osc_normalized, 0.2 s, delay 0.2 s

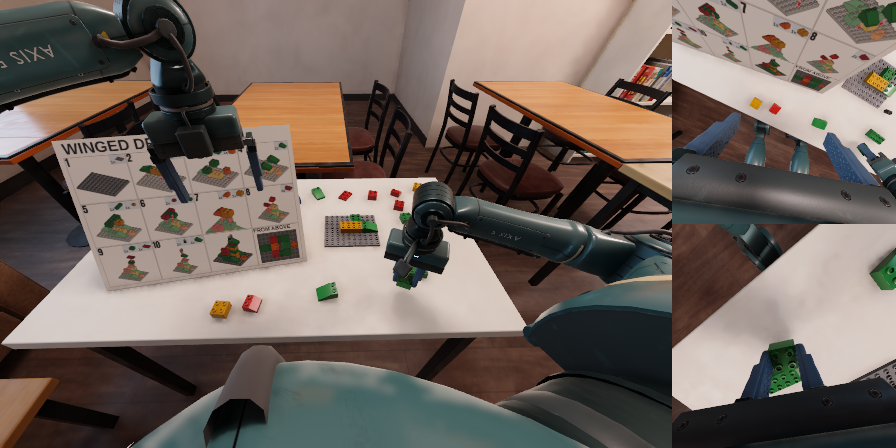R 345 -256 58, 0 0 -100, 61 79 0, 30. L 475 69 277, 0 0 -100, 0 -100 0, 110. Base. Head -16 44. Camera 108 -23 503, 70 -21 -69, -28 -96 0

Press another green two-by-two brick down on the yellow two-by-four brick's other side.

[0.354, 0.075, 0.003, 0.001, 0.001, 0.193, 1.00, 0.000, 0.000, 0.000, 0.000, 0.000, 0.000, -1.00, 0.000, 0.000, 0.000, 0.000, 0.000]
